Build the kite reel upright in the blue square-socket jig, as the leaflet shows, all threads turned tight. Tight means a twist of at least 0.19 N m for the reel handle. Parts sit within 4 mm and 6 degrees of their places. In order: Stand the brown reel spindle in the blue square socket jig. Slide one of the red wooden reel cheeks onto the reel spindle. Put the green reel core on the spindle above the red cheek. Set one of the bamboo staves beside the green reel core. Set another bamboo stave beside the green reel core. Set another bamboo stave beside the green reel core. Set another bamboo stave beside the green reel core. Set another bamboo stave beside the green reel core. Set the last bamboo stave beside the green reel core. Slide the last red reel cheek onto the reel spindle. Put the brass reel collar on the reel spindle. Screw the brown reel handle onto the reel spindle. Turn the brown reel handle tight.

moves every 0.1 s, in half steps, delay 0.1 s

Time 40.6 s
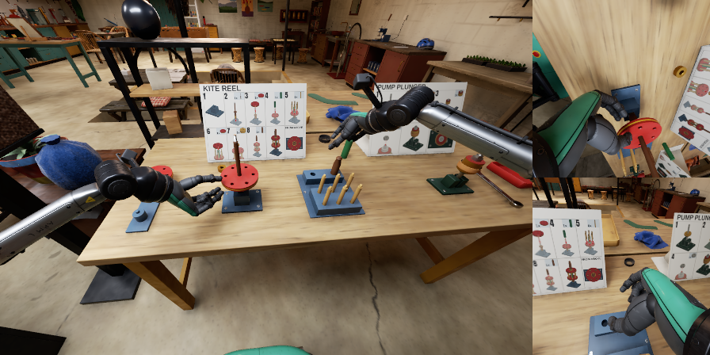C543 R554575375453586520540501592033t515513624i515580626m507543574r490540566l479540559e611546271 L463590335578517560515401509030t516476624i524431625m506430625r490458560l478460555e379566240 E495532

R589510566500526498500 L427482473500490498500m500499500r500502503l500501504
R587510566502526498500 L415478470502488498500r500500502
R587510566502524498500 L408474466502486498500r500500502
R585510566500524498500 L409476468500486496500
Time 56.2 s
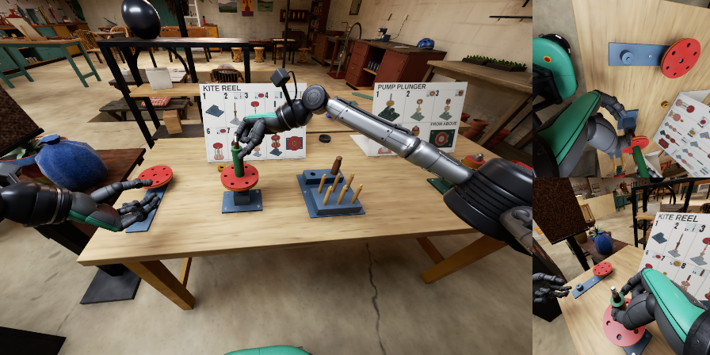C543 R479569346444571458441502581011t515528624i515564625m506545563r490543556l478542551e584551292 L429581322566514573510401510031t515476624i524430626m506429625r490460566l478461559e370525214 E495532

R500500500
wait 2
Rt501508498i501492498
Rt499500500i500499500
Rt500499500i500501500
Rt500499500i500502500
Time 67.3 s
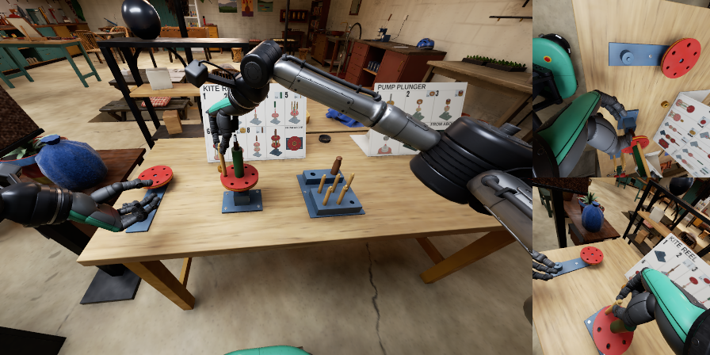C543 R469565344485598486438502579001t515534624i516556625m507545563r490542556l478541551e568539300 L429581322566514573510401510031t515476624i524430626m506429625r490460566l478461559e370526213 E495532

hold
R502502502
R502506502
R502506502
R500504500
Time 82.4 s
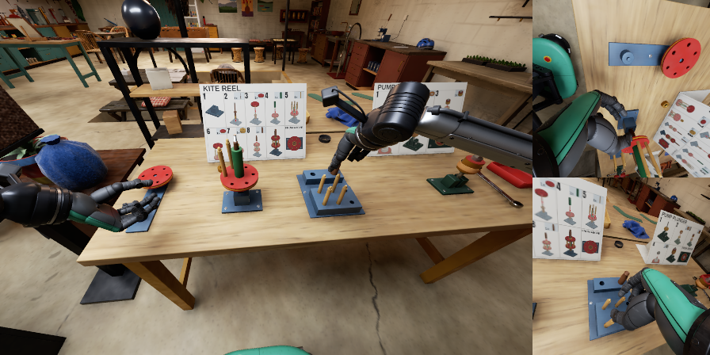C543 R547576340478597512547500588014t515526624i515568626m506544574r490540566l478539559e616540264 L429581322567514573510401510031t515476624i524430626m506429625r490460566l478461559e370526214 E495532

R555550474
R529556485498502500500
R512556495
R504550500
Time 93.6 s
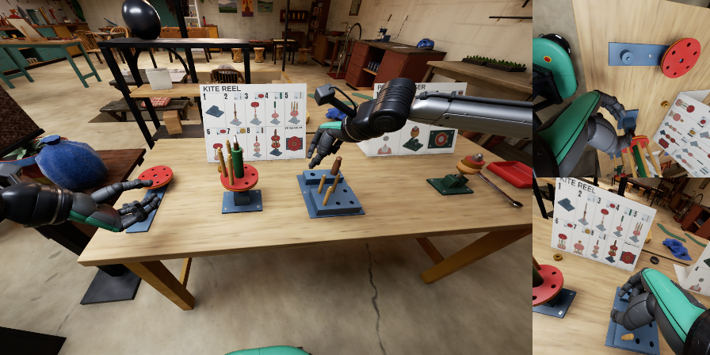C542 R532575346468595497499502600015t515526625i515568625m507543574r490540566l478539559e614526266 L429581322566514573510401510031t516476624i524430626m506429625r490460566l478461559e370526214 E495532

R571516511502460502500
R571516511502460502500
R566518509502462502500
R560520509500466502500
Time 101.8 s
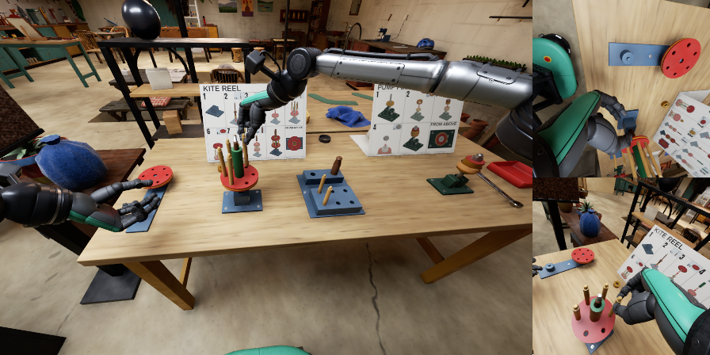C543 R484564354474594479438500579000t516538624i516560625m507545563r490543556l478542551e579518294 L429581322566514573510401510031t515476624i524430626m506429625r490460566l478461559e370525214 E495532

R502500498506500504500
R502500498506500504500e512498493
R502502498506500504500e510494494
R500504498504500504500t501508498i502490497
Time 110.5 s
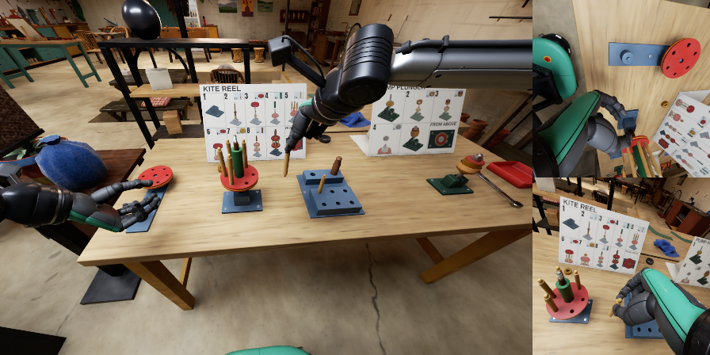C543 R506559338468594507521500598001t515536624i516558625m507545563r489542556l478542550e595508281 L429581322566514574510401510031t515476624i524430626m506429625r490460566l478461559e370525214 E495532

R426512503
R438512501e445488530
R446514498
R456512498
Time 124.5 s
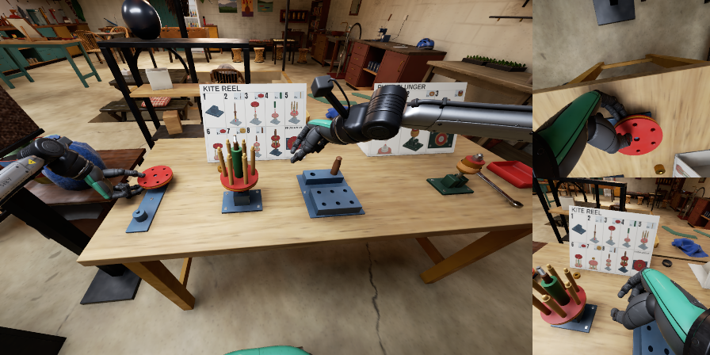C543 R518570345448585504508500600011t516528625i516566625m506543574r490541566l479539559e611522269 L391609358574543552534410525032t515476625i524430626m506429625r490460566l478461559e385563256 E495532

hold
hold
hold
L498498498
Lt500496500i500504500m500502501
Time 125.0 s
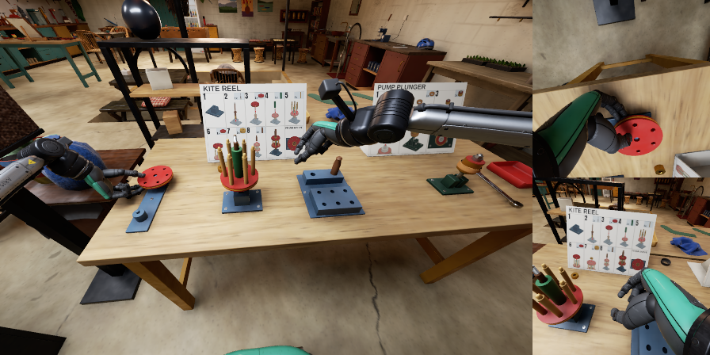C543 R519571345447585504508500600011t516528625i516566625m506543574r490541566l479540560e612523268 L391609358574543552534410525032t515476625i524430626m506429625r490460566l478461559e384563255 E495532

Lt500494500i500506500m500504501
Lt500494500i500506500m500505500
Lt500494500i500506500m500506500
Lt500495500i500506500m500506500
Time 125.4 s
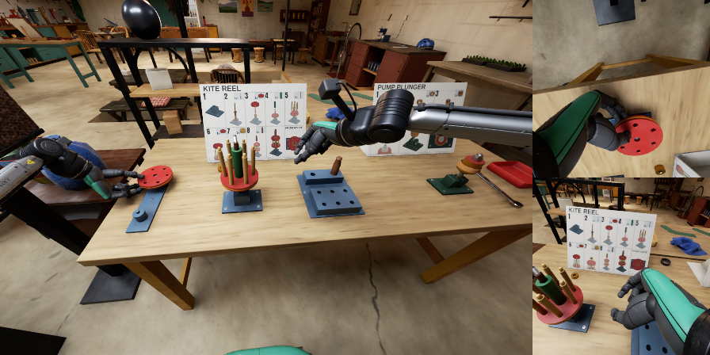C543 R519571345447585504508500600011t516528625i516566625m506543574r490541566l479540560e612523268 L391609358574543552534410525019t515470625i524437626m506435626r490460566l478461559e384563255 E495532

Lt500495500i500506500m500506500
Lt500494500i500505500m500506500
Lt500498499i499502499m500501499
Lt501491497i499505498m500503498r500500499l501500499
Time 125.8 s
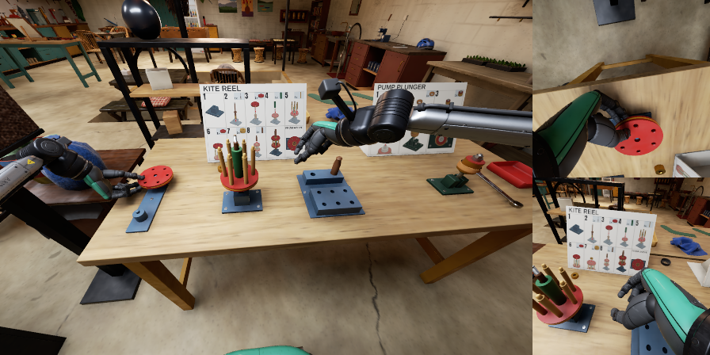C543 R519571345447585504508500600011t516528625i516566625m506543574r490541566l479540560e612523268 L391609358574543552534410525011t515467625i524441626m506440626r490460566l478461559e384563255 E495532

Lt502484494i498508497m500506497r500500497l501499497
L500500498t502481493i498510497m500508497
Li498510496m499508496r500500497l501500497
Lt502482493i498511496r500500497l500500498
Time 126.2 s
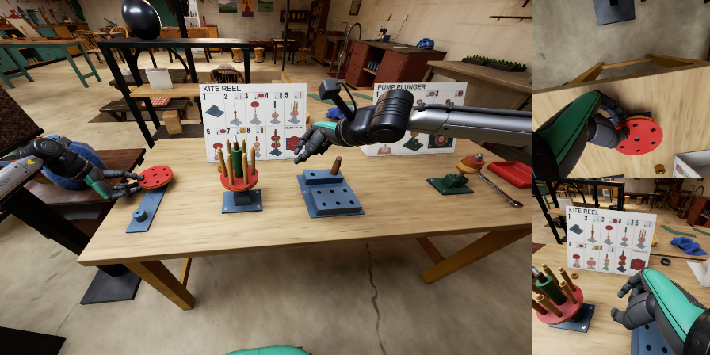C543 R519571345447585504508500600011t516528625i516566625m506543574r490541566l479540560e612523268 L391609358574542553534409525008t515465624i524441626m507441625r490460563l479460557e384563255 E495532

Lm499508496l500500498
Lr500500497l500499498
hold
L500498500500500498500r500499497l500499498
L500496500504500492500
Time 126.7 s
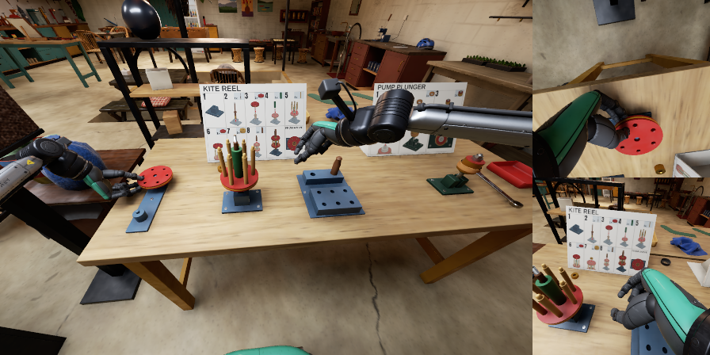C543 R519571345447585504508500600011t516528625i516566625m506543574r490541566l479540560e612523268 L391609358574542553534409525008t515465624i524442626m506441625r490460559l479460553e384563255 E495532

L498494500507500486500
L496492498513498479500t502482494r500499499l500499499
L498490498515500475500
L498488498517500471500
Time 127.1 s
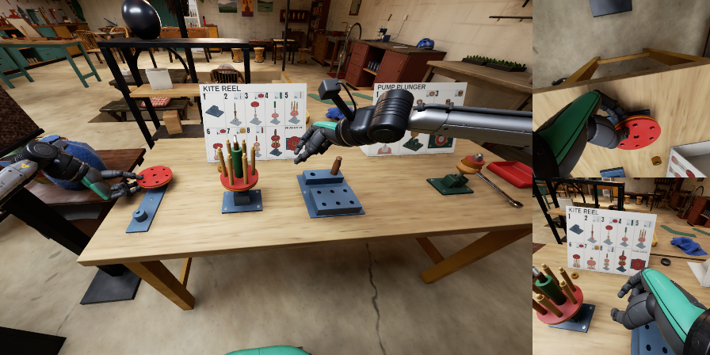C543 R519571345447585504508500600011t516528625i516566625m506543574r490541566l479540560e612523268 L391607358577531555524405519007t515465624i524443625m506442624r490458557l478458552e384564253 E495532

L498486498517500471500i499509497m500506498r499499499l500500499
L498488498517500471500
L500474500515500475500
L502452500509500484500
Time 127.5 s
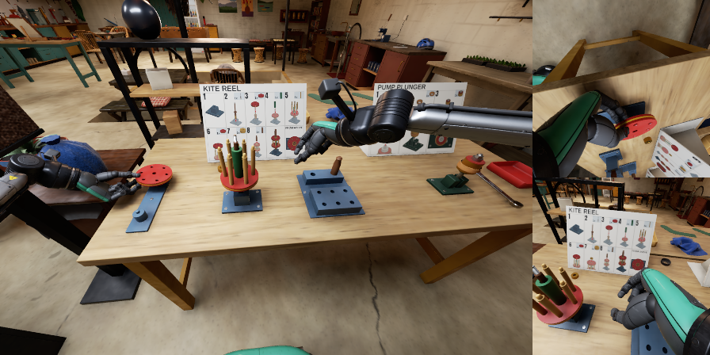C543 R519571345447585504508500600011t516528625i516566625m506543574r490541566l479540560e612523268 L391604358581511557508401509005t515463624i524443625m506442625r490458556l478458551e384567252 E495532

L512432495
L532424489502500498500
L555426482
L573426479
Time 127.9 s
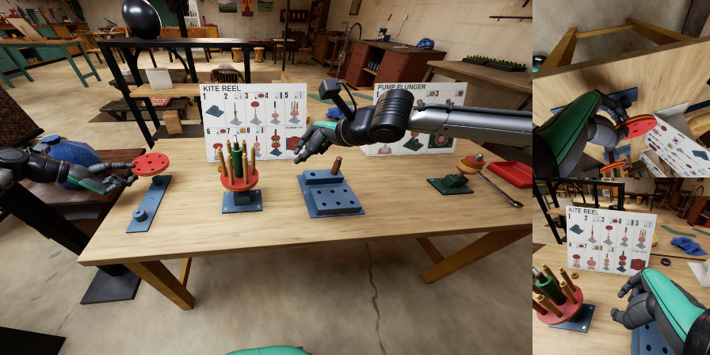C543 R519571345447585504508500600011t516528625i516566625m506543574r490541566l479540560e612523268 L395591357581503558501400504005t515463624i525443625m506442625r490457556l478458551e381565246 E495532

L583424476
L587424474
L587424474
L585426474
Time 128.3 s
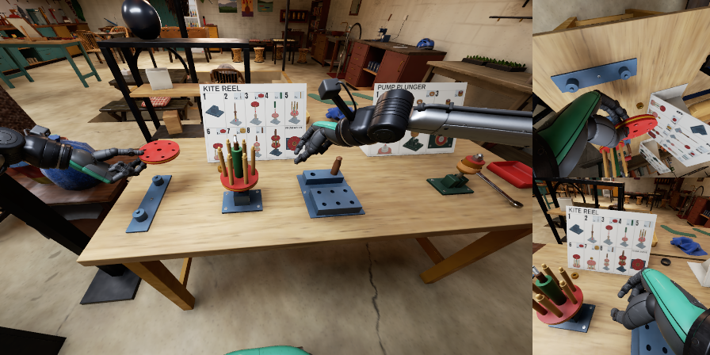C543 R519571345447585504508500600011t516528625i516566625m506543574r490541566l479540560e612523268 L410578353581503558501400504005t515463624i525443625m506442625r490457556l478458551e377562242 E495532

L585426474
L585424474
L587424474
L587424474
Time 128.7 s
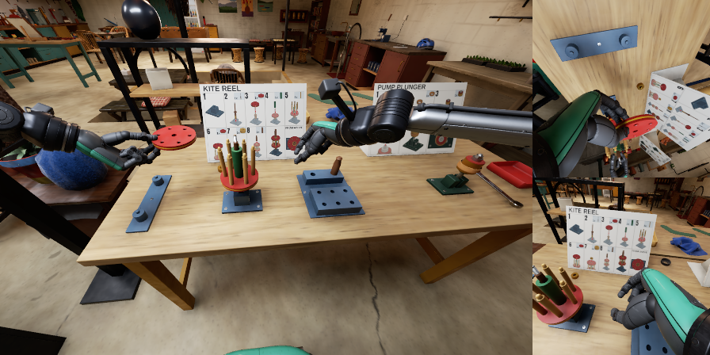C543 R519571345447585504508500600011t516528625i516566625m506543574r490541566l479540560e612523268 L430561349581503558501400504005t515463624i525443625m506442625r490457556l478458551e376558242 E495532

L591432474
L595444472
L601462472
L603480469
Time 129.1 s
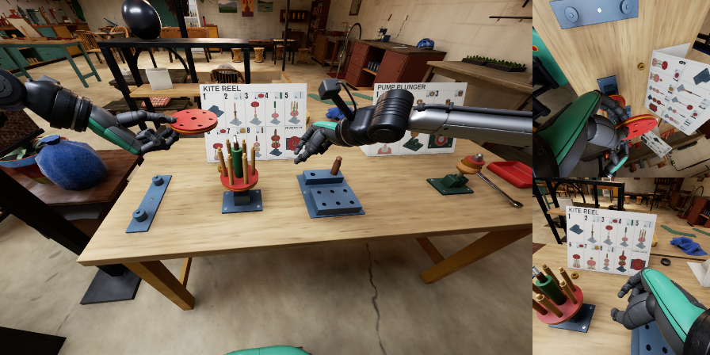C543 R519571345447585504508500600011t516528625i516566625m506543574r490541566l479540560e612523268 L449548344581503558500400504005t515463624i525443625m506442625r490457556l478458551e379557249 E495532

L593498472
L575510477
L551520486
L528526491
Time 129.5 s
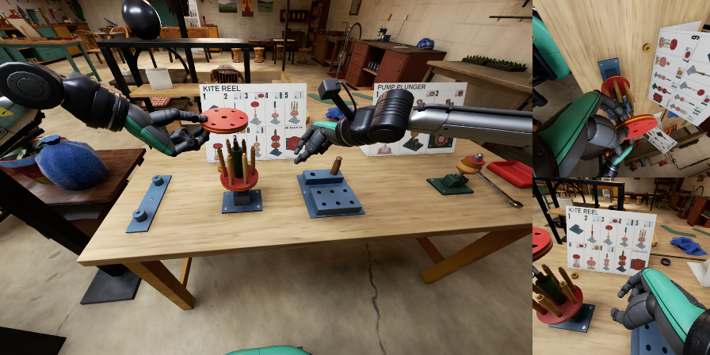C543 R519571345447585504508500600011t516528625i516566625m506543574r490541566l479540560e612523268 L466548340581503558500400504005t515463624i525443625m506442625r490457556l478458551e382559254 E495532

L510524496
L502514498
hold
Li497510496m499507497
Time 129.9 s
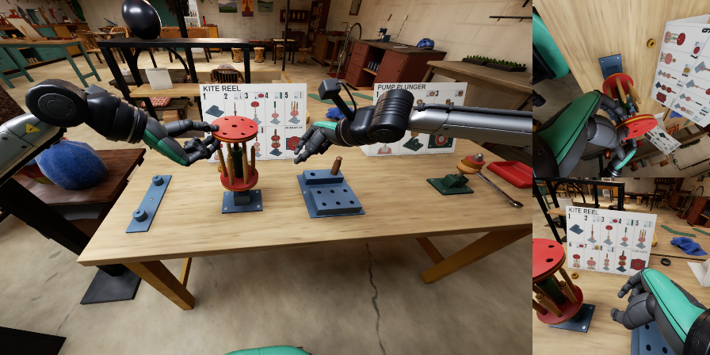C543 R519571345447585504508500600011t516528625i516566625m506543574r490541566l479540560e612523268 L469552339581502558500400504005t515463624i525443625m506442625r490457556l478458551e382560253 E495532

hold
hold
L498500500500500496500
L498502498498500492500
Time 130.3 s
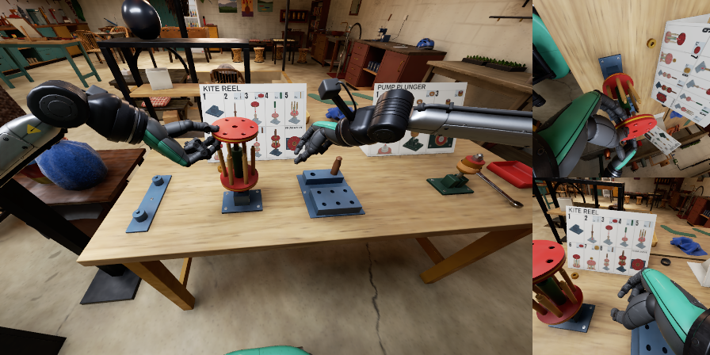C543 R519571345447585504508500600011t516528625i516566625m506543574r490541566l479540560e612523268 L469552339581502558500400504005t515463624i523443625m506442625r490457556l478458551e382560253 E495532

L498506498498500492500
L498510496498500492500
L498514498
L500518498
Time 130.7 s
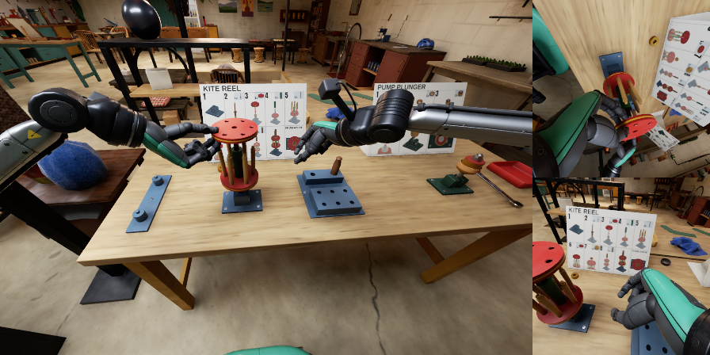C543 R519571345447585504508500600011t516528625i516566625m506543574r490541566l479540560e612523268 L468554339581498558494400505005t515463624i523443625m506442625r490457556l478458551e381562251 E495532

L500518500
L500520500
L500522500
L500522498
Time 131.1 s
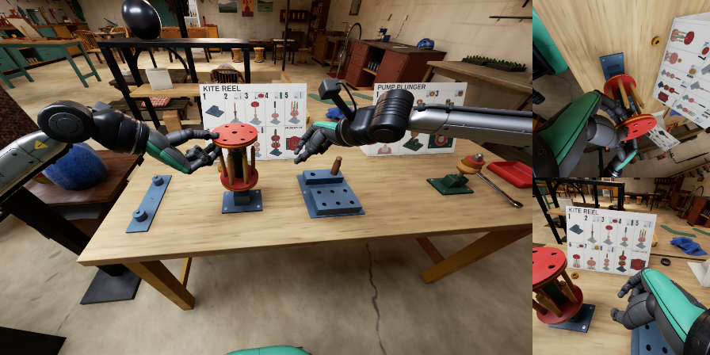C543 R519571345447585504508500600011t516528625i516566625m506543574r490541566l479540560e612523268 L468558339581498558494400505005t515463624i523443625m506442625r490457556l478458551e381563249 E495532

L500520498
L500518498
L500510500
hold
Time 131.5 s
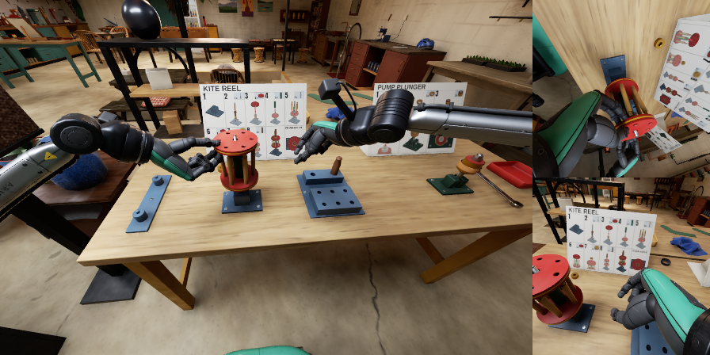C543 R519571345447585504508500600011t516528625i516566625m506543574r490541566l479540560e612523268 L468562339581498558494400505005t515463624i523443625m506442625r490457556l478458551e381564248 E495532

hold
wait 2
L500500500502498500500
L502502500
L502502498504498500500
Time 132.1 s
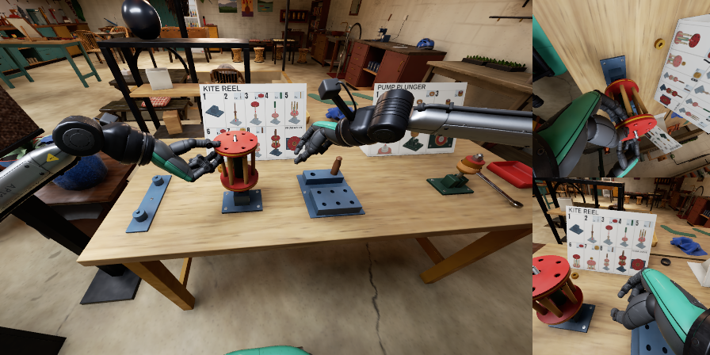C543 R519571345447585504508500600011t516528625i516566625m506543574r490541566l479540560e612523268 L468562339581498559494400504005t515463624i523443625m506442625r490457556l478458551e381564248 E495532

L500502498
L498504500502500502500
L500506500
L500508500
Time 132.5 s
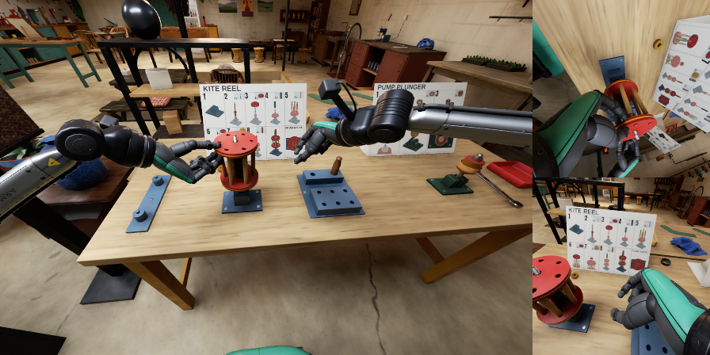C543 R519571345447585504508500600011t516528625i516566625m506543574r490541566l479540560e612523268 L468563339581498559495400503005t514463624i523443625m506442625r490457556l478458551e381564248 E495532

L500510500
L500510500
hold
L500504498
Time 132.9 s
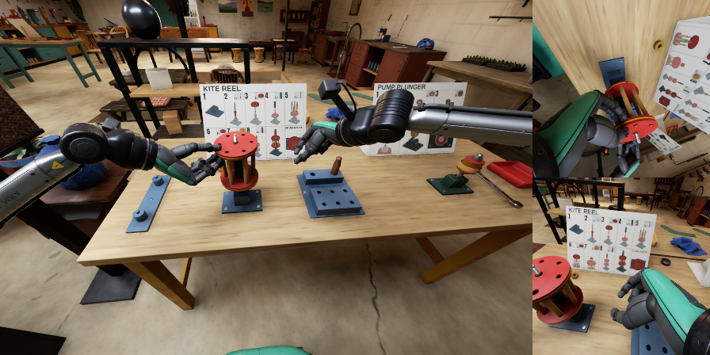C543 R519571345447585504508500600011t516528625i516566625m506543574r490541566l479540560e612523269 L468565339581498559495400503005t514463624i523443625m506441625r490457556l478458551e381565247 E495532

hold
hold
L500500500
hold
L500494500
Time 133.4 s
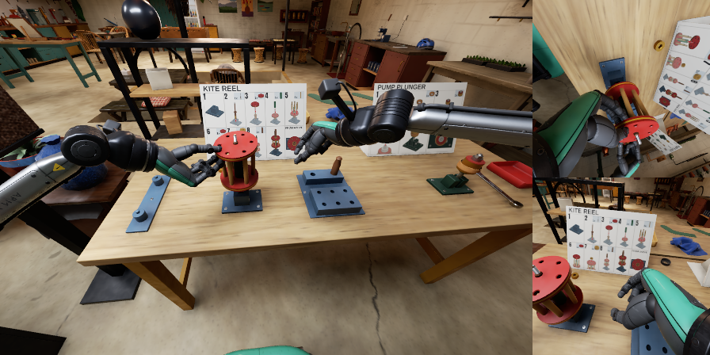C543 R519571345447585504508500600011t516528625i516566625m506543574r490541566l479540560e612523269 L468565339581498559495400503005t514463624i523443625m506441625r490457556l478458551e381565247 E495532

L500490500
L500486500
L500486500
hold
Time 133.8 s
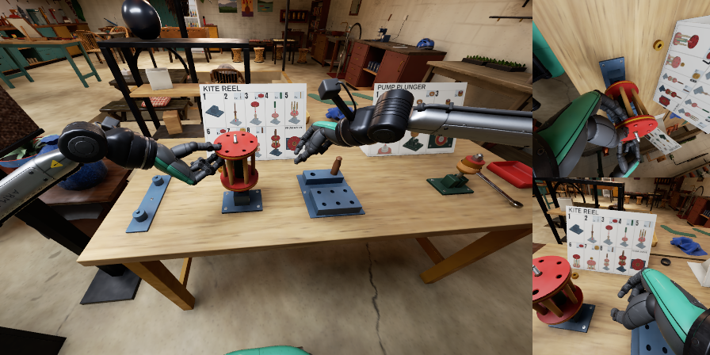C543 R519571345447585504508500600011t516528625i516566625m506543574r490541566l479540560e612523268 L468563339581498559495400503005t514463624i523443625m506442625r490457556l478458551e381564247 E495532

hold
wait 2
L500498498500498500500
hold
L502498498498496498500
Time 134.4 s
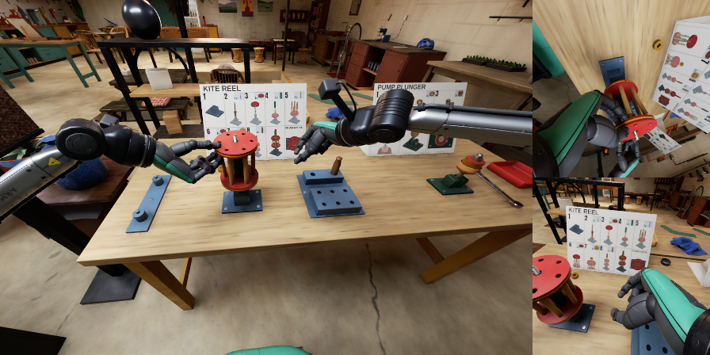C543 R519571345447585504508500600011t516528625i516566625m506543574r490541566l479540560e612523268 L468563339580498559495400503005t514463624i523443625m506442625r490457556l478458551e381564248 E495532

L502498498
L502498498498496500500
hold
L502500498498498500500
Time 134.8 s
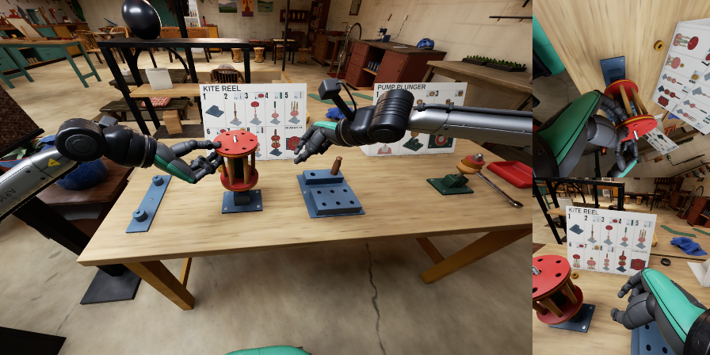C543 R519571345447585504508500600011t516528625i516566625m506543574r490541566l479540560e612523268 L469562339579499561495400504005t514463624i523443625m506442625r490457556l478458551e381564248 E495532

L500504498498498498500
L500506498
L500508500
L500510500
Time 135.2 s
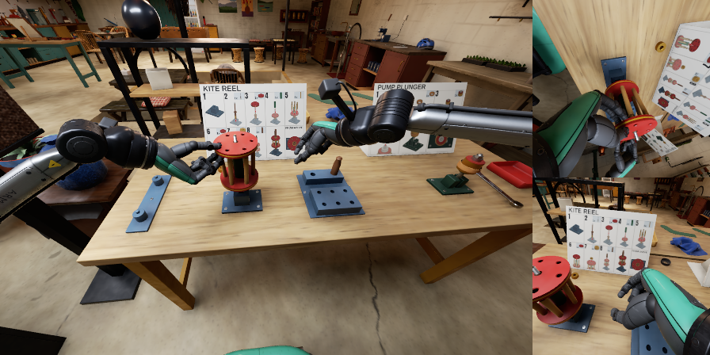C543 R519571345447585504508500600011t516528625i516566625m506543574r490541566l479540560e612523268 L469563338578499562494400505005t514463624i523443625m506442625r490457556l478458551e381564247 E495532

L500510500
hold
hold
hold
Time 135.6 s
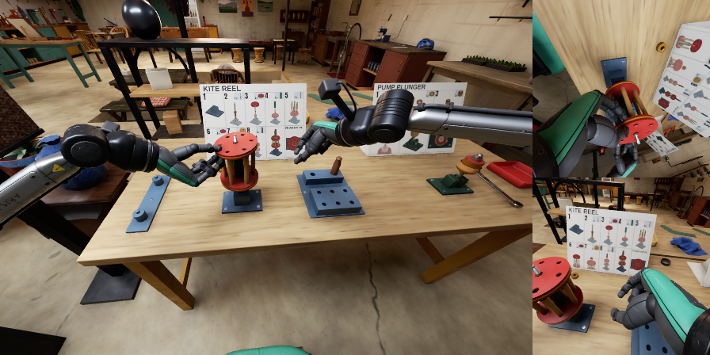C543 R519571345447585504508500600011t516528625i516566625m506543574r490541566l479540560e612523269 L469565339578498562494400505005t515463624i523443625m506442625r490457556l478458551e381565247 E495532

L500496498
L500492498t502485495
L500488500
L500488500
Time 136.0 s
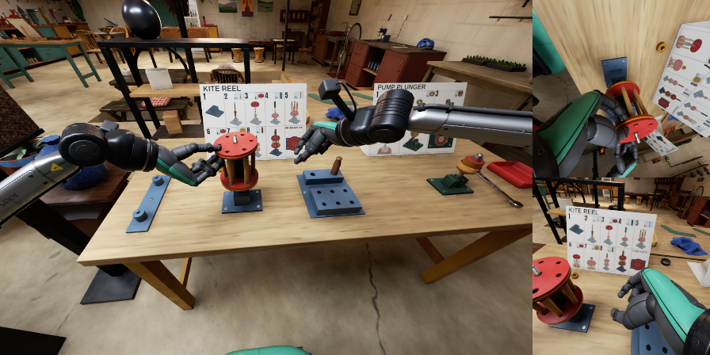C543 R519571345447585504508500600011t516528625i516566625m506543574r490541566l479540560e612523269 L469564338578498562494400505005t514463624i523443625m506442625r490457556l478458551e381564247 E495532

hold
L500496500
hold
hold
hold
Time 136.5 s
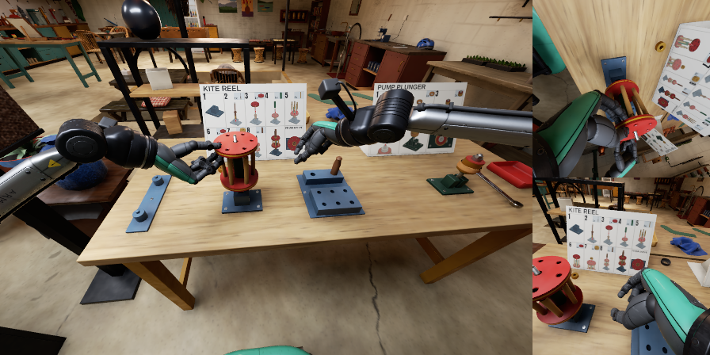C543 R519571345447585504508500600011t516528625i516566625m506543574r490541566l479540560e612523268 L469563339578499562494400505005t514463624i523443625m506442625r490457556l478458551e381564248 E495532

hold
L500498500502502500500
L498498500502504500500
L498498502502504500500
L498498502500504502500
L500498502502504502500
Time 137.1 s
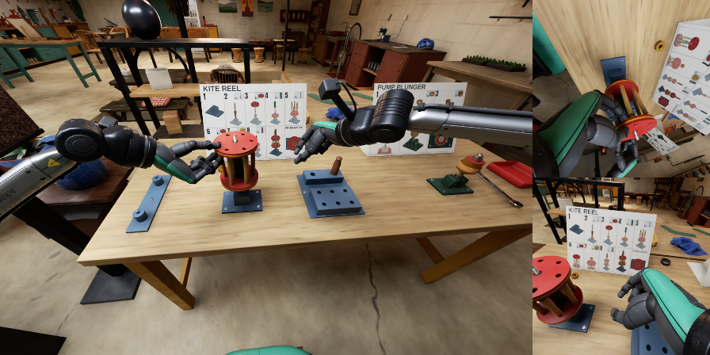C543 R519571345447585504508500600011t516528625i516566625m506543574r490541566l479540560e612523268 L468563339580498560494400504005t514463624i523443625m506442625r490457556l478458551e381564248 E495532

L500500500502504500500
L498500500502504500500
L498502500
L498506500
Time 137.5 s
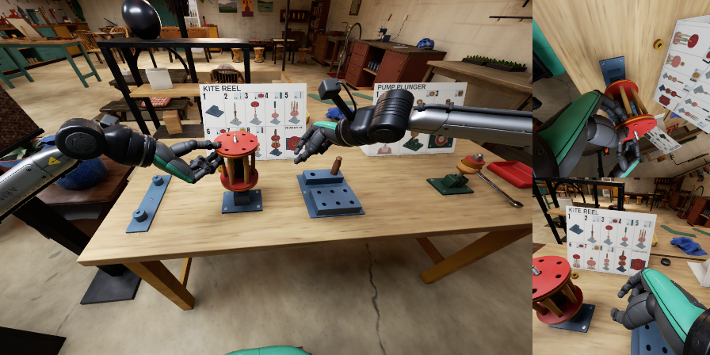C543 R519571345447585504508500600011t516528625i516566625m506543574r490541566l479540560e612523268 L468563339581498558495400504005t514463624i523443625m506442625r490457556l478458551e381564248 E495532

L500512500
L500512500
L500500500500500500500
hold
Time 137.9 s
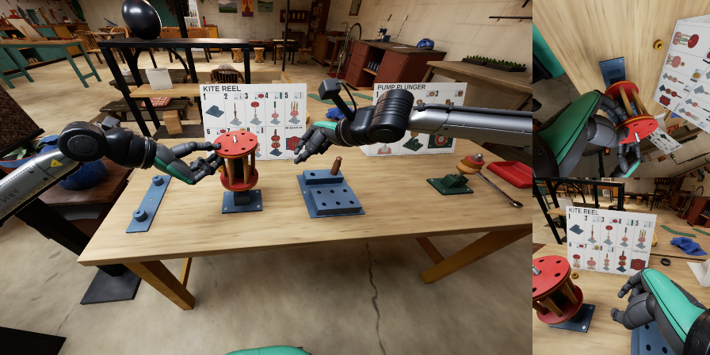C543 R519571345447585505508500600011t516528625i516566625m506543574r490541566l479540560e612523269 L468564339582498558495400503005t514463624i523444625m506442625r490457556l478458551e381565248 E495532

hold
L500500500
hold
hold
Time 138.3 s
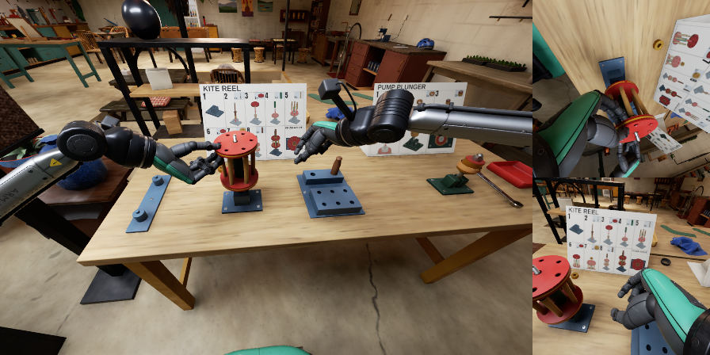C543 R519571345447585504508500600011t516528625i516566625m506543574r490541566l479540560e612523268 L468563339582498558495400503005t514463624i523444625m506442625r490457556l478458551e381564247 E495532

L500498500
L500494500
L500490500
L500490500
